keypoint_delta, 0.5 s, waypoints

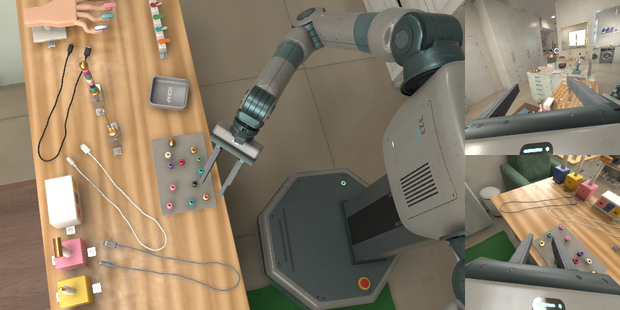R 57 1231 322, -39 69 -62, -84 0 53, 50. L -23 832 -60, -70 7 71, 71 0 70, 128. Base. Camera 2115, 8 95 31, 100 -9 0

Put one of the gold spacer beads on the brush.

R502503498501501501501501501 L500500500500501500500500500 B500500500
